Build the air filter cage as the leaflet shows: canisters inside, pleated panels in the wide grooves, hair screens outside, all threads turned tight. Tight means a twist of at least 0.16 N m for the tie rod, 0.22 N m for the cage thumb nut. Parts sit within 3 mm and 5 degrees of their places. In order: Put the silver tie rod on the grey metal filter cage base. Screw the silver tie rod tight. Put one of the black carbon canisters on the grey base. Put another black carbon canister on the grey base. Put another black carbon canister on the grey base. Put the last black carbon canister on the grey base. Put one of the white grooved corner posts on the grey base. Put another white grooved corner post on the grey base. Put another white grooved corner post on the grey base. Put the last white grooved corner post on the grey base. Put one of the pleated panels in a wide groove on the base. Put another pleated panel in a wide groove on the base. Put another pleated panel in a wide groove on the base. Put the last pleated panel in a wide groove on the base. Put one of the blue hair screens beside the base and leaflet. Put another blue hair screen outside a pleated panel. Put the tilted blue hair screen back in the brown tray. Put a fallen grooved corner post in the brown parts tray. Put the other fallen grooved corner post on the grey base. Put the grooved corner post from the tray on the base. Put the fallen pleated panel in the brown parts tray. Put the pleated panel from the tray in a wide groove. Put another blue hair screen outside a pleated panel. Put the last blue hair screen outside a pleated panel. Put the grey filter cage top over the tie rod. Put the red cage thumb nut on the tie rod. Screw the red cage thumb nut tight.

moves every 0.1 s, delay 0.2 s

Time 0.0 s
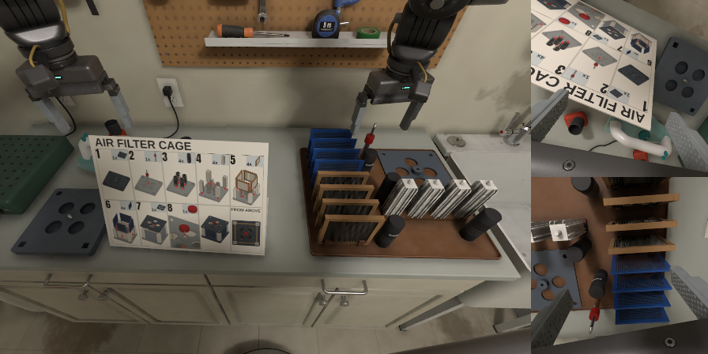C548 R565587363500600500401500486110e604504316 L416576350500600500401500486110e394498292 E492549

hold
R500497500 L500497500
R500490500e500491500 L500490500e500491500
R500482500e500482500 L500482500e500482500
R500475499e500476500 L500475499e500476500
R500473499e499475499 L500473498e501475499
R500474499e500476499 L500474499e501476499
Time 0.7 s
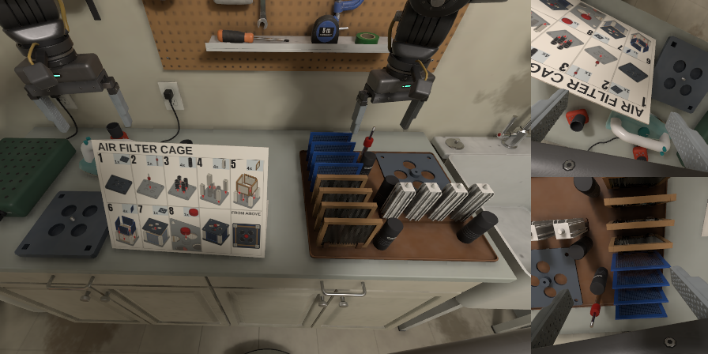C548 R565587363500600500401500486110e604503316 L416576350500600500401500486110e394498292 E492549

R500477500e500478500 L500477500e501478500
R500482500e501480501 L500482501e499480501
R500490500e501486502 L500490501e498486502
R500497500 L500497500
hold
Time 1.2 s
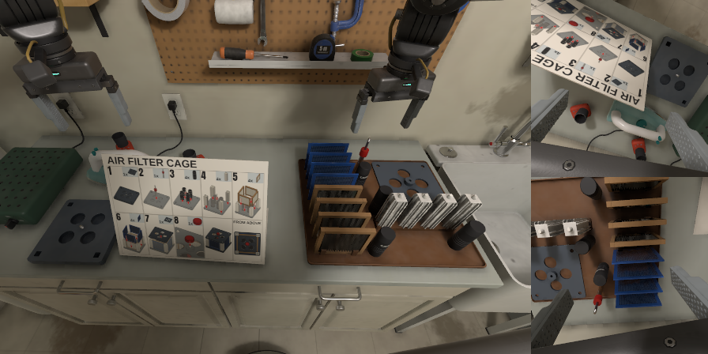C548 R565587363500600500401500486110e604504316 L416576351500600500401500486110e394498292 E492549

hold
hold
hold
R506499488 L496501496500508500466
R512499474 L491504493500517500500
R519499457 L485506489500526500500
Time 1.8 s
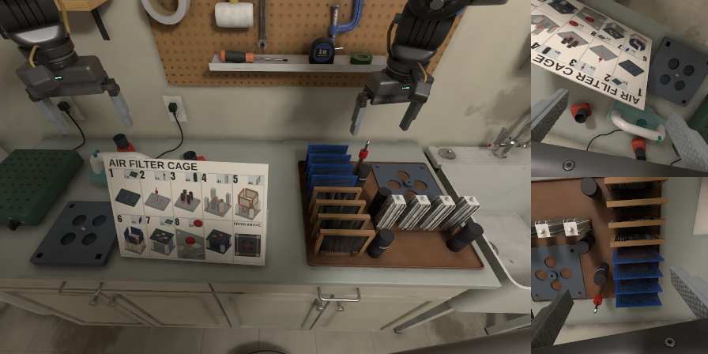C548 R565588363500600500401500486110e605504315 L416576350500600500401500486110e394498292 E492549

R524499446e542501469 L481507485500532500500
R528500439e546503463 L476509481500536500500
R528500437e545507460 L473511479500537500500
R527500439e542511460 L471513479500537500500
R525500443e538513461 L469514479500537500500e472509480
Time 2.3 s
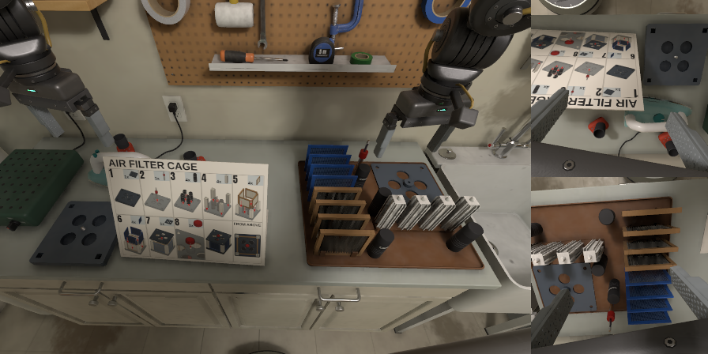C548 R576588339500600501401500486110e626506300 L407580344500600500407500538110e384498285 E492549

R519500456 L470513479500536500500
R513500470 L470513479500537500500e472512480
R506500485 L470513480500537500500e474513480
L469514480500537500500
R500500500 L469514480500537500500
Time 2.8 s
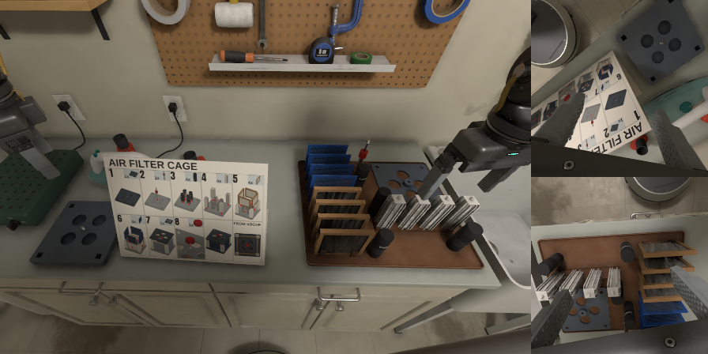C548 R586587317500600501401500486110e639511286 L392587333500600500450500586076e370503275 E492549

L470513479500537501500
L472512479500537501500e479514480
L473511480500537500500
L477510483500536500500
L480509486500535501500
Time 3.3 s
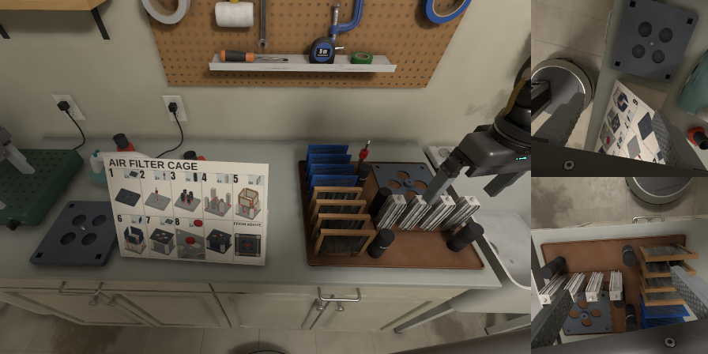C548 R587588316500600500401500486110e639511286 L377594322500600500513500599076e359509264 E492549

L486506491500530501500
L491503494500522500500
L496501497500511500500
hold
hold
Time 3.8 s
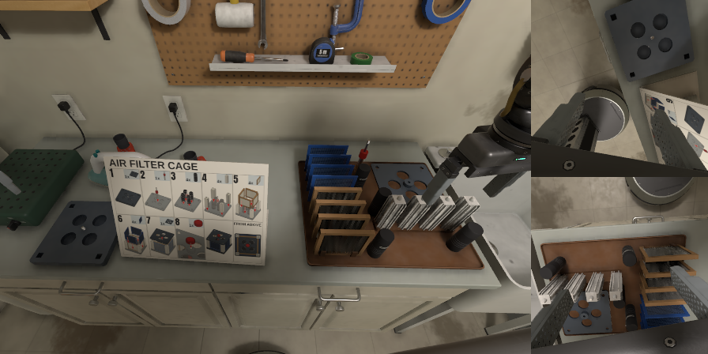C548 R587588316500600500401500486110e639511286 L369597317500600500559500580076e356512259 E492549

hold
B500500503
B500500511
B500500523
R499499500 L499500499 B500500534
R498499500 L498501498 B500500545
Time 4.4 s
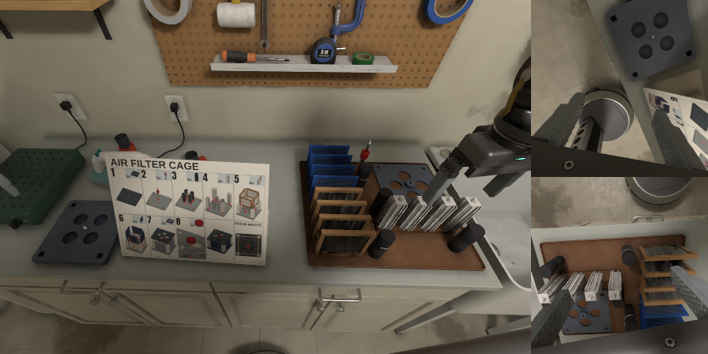C548 R587588316500600500401500486110e638511287 L369597317500600500560500580076e355512257 E492549

B500500554
R498499500 B500500562
B500500569
L500499499 B500500574
R500500500 B500500576
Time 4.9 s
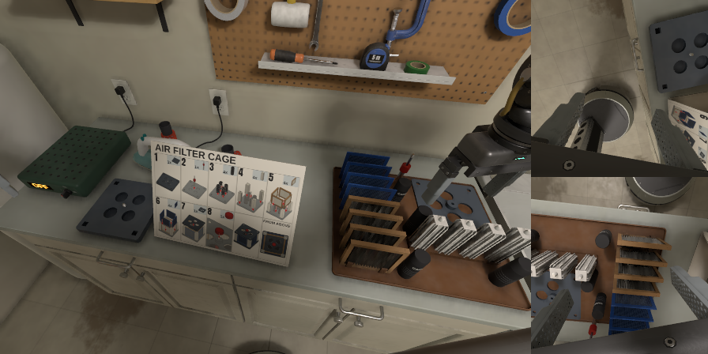C548 R586588316500600500401500486110e637511290 L369598316500600500560500580076e355512254 E492549

B500500577
L499500499 B500500576
B500500575
R500500499 B500500570
B500500563
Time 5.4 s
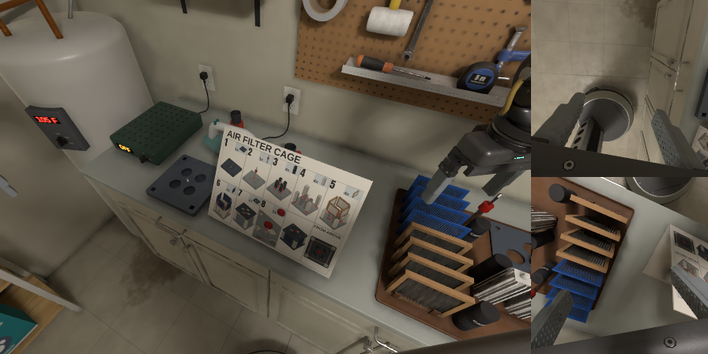C548 R586588316500600500401500486110e637511290 L368598316500600500560500580076e354512254 E492549

L501500500 B500500554
B500500546
L502499501 B500500536
B500500524
R502500499 B500500512
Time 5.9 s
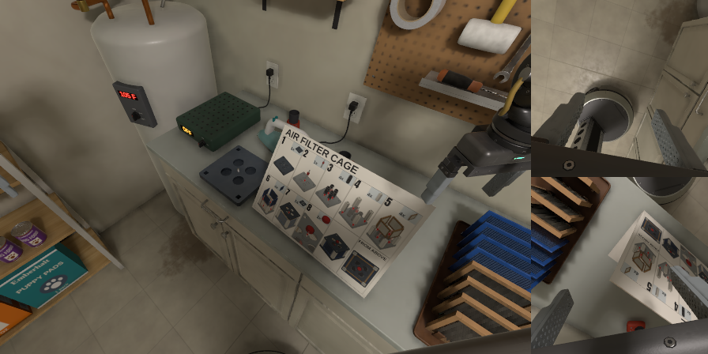C548 R586588316500600500401500486110e639511288 L368598316500600500560500580076e355512257 E492549

L502500501 B505500503
B518500500
R501501502 B532500499
B539500499
B535500500
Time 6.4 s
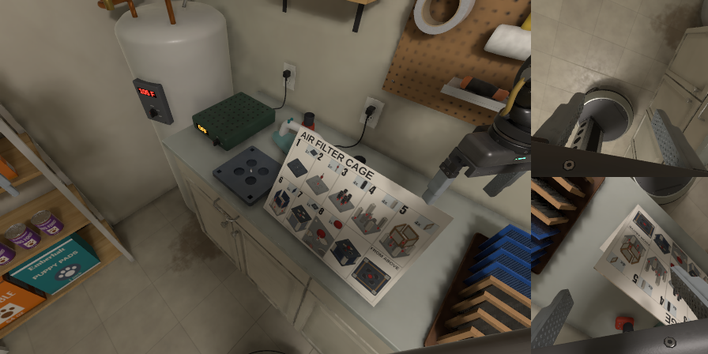C548 R587587316500600501401500486110e639511291 L369597317500600501560499580076e355512263 E492549

B522500500
B508500497
B500500490
B499500480
L503496493 B499500469
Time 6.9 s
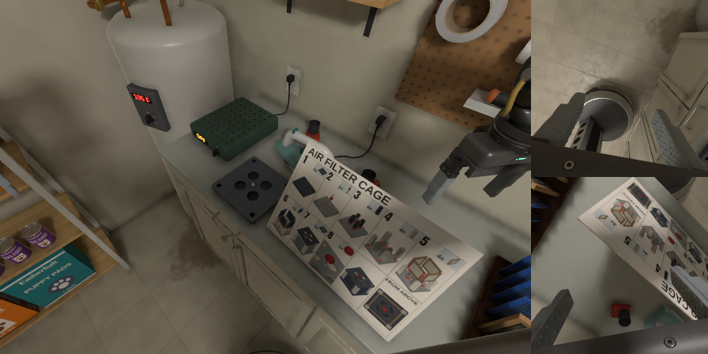C549 R587588314500600499401500486110e641511279 L369599315500600499560501580076e357512253 E492549

B499500460
R500504511 B500500451
L499503508499501500500 B501500443
R501500499 B501500435
L503496495 B500500430
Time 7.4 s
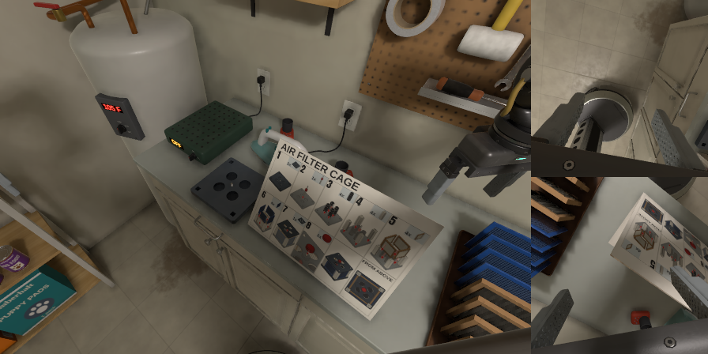C548 R587588315500600500401500486110e642511281 L369598317500600500560500580076e357512261 E492549

B499500426
B499500423
R499500502 B500500421
B500500421
B500500422
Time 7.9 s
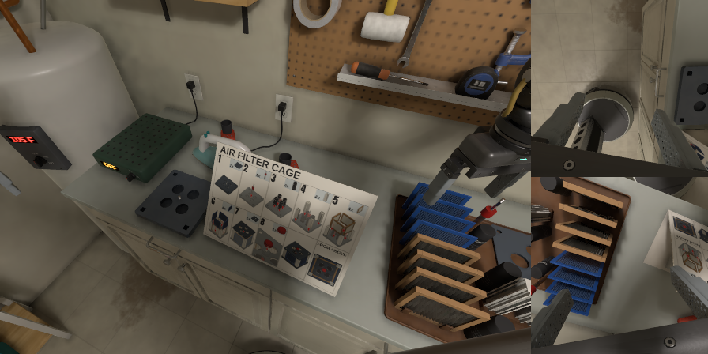C548 R587588316500600500401500486110e641511282 L369597317500600500561500579076e357512264 E492549

B500500425
B500500428
B500500433
B500500440
B500500447
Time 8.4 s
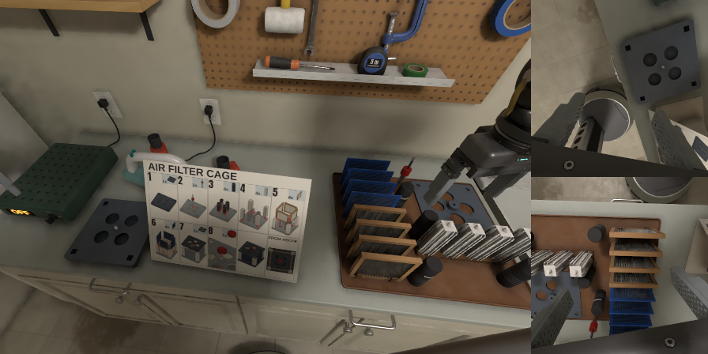C548 R587588316500600500401500486110e641511282 L369597317500600500561500579076e357512263 E492549

L498501499 B500500457
R499499500 B500500466
B500500476
R499500500 L499500499 B500500486
R498500501 L498500499
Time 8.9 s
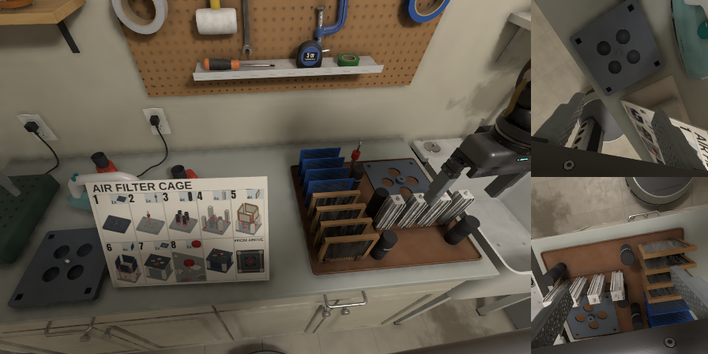C548 R587588316500600500401500486110e640511284 L369597317500600500561500579076e356512260 E492549

hold
hold
hold
hold
hold
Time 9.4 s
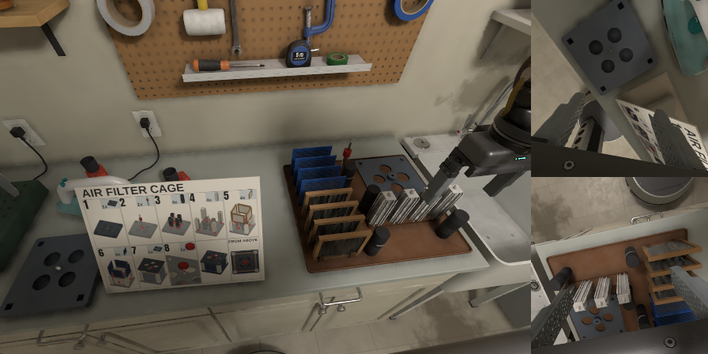C548 R587587316500600500401500486110e640511286 L369598317500600500561500579076e356512259 E492549

L501500500
hold
hold
hold
hold
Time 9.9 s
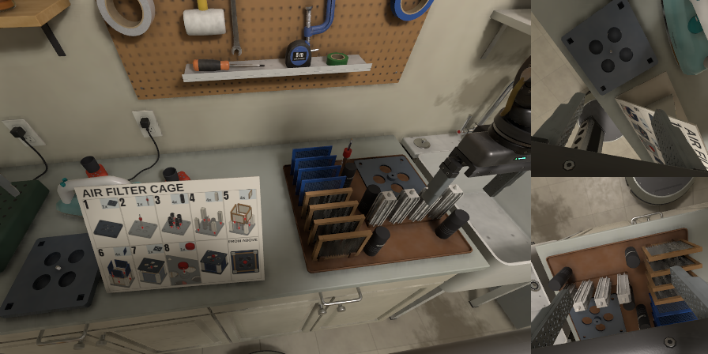C548 R587588316500600500401500486110e639511286 L369597317500600500561500579076e356512259 E492549

E505500
E523498
E552495
E586493
E615490
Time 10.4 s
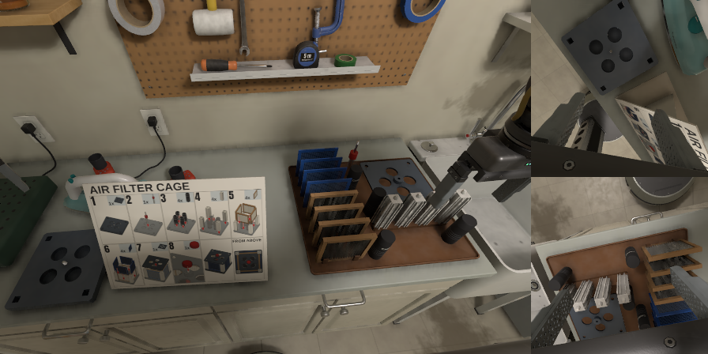C548 R594588308500600500400500494110e644511274 L377598327500600500567500574076e359512271 E497548

E635489
E641488
E635489
E618490
E589492
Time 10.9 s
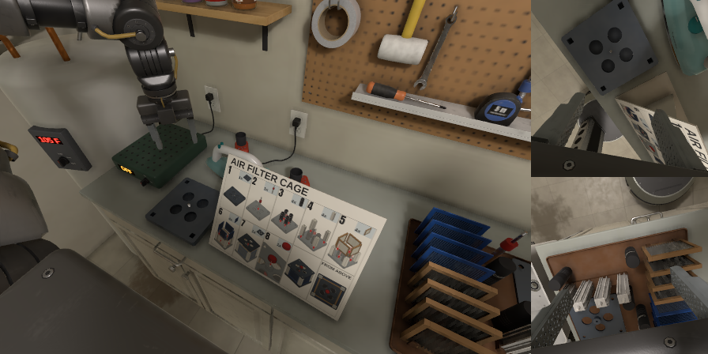C545 R622589231500600500419500559110e639512172 L467599383500600500599500514076e417513351 E536545

E553495
hold
hold
hold
hold
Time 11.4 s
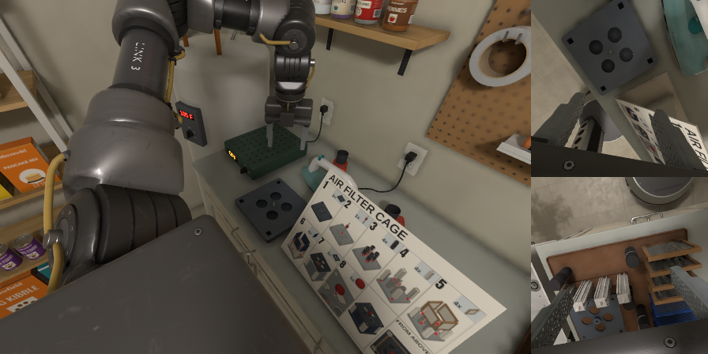C543 R617589193500600500441500581110e615513132 L516599386500600500599500483076e458514370 E554543

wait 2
L499508506
L497518513e501514506
L495530523e501527511
L494537529e501532512
L493541532e504532511
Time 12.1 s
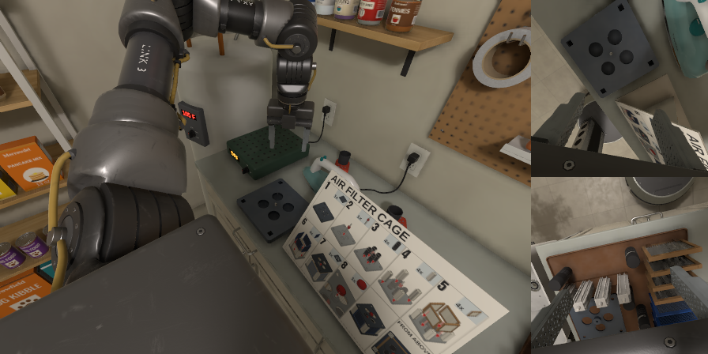C543 R617590192500600500441500581110e614513132 L516604389500600500598500483076e459519373 E554543

L494538530e504530509
L495529522501501500500e504522506
L497519514e504515504
L499508507e503507502
hold
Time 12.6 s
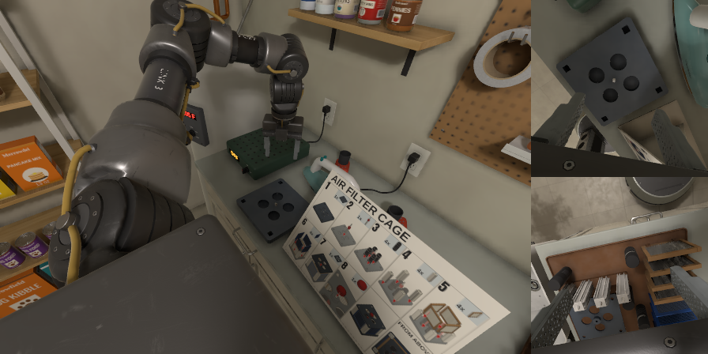C543 R617589192500600500441500581110e614513131 L513622403500600500598500482076e462532376 E554543

hold
hold
L499510496
L498521492e494517503
L496534487
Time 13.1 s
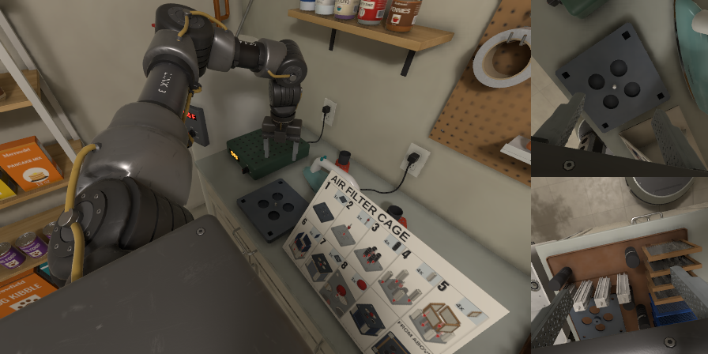C543 R617590192500600500441500581110e614513132 L513624404500600500598500482076e462533377 E554543

L495543485e492530504
L495550482e495531503
L495553482e496533503
L497554487500500499500e501533503
L498554493e507530501
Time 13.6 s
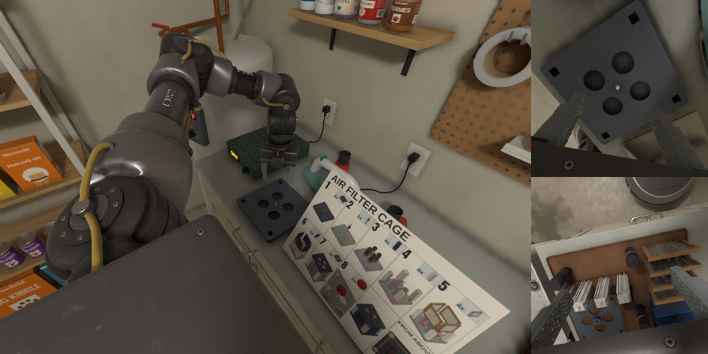C543 R617589192500600500441500581110e614513132 L511646396500600500598500482076e460548379 E554543

L499551497e512525500
L499543499e513522500
L500532500
L500521500
L500509500
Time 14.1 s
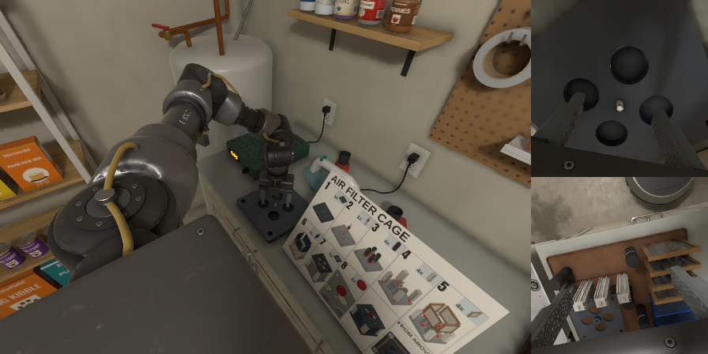C543 R617589192500600500441500581110e614513132 L510670394500600500598500482076e465561379 E554543

L500503500
hold
L500500500500500500464
hold
hold
